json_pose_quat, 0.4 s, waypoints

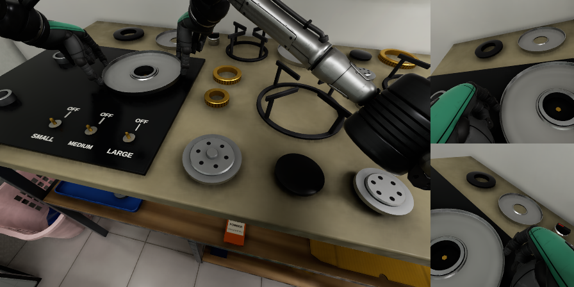R 716 77 36, -6 33 -94, 99 17 -1, 44, tips 7 6 124, 13 86 125, 6 44 73, -10 40 65, -22 39 58. L 677 258 34, 6 -33 -94, -98 -18 0, 43, tips 11 -8 124, 12 -87 125, 6 -44 73, -10 -40 65, -21 -39 59. Base. Camera 241 -2 282, 63 -2 -77, -2 -100 1
{"right": {"position": [0.716, 0.077, 0.036], "rotation": [0.134, -0.636, -0.753, -0.109], "gripper": 0.044, "thumb": [0.007, 0.006, 0.124], "index": [0.013, 0.086, 0.125], "middle": [0.006, 0.044, 0.073], "ring": [-0.010, 0.040, 0.065], "little": [-0.022, 0.039, 0.058]}, "left": {"position": [0.677, 0.258, 0.034], "rotation": [0.109, 0.757, -0.631, 0.129], "gripper": 0.043, "thumb": [0.011, -0.008, 0.124], "index": [0.012, -0.087, 0.125], "middle": [0.006, -0.044, 0.073], "ring": [-0.010, -0.040, 0.065], "little": [-0.021, -0.039, 0.059]}, "base": [0.000, 0.000, 0.000]}

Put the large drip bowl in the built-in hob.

{"right": {"position": [0.713, 0.082, 0.027], "rotation": [0.136, -0.633, -0.754, -0.111], "gripper": 0.029, "thumb": [0.015, 0.009, 0.125], "index": [0.015, 0.084, 0.126]}, "left": {"position": [0.677, 0.251, 0.024], "rotation": [0.112, 0.752, -0.636, 0.132], "gripper": 0.039, "thumb": [0.015, -0.009, 0.124], "index": [0.016, -0.083, 0.126], "middle": [0.006, -0.044, 0.074], "ring": [-0.010, -0.040, 0.066]}}
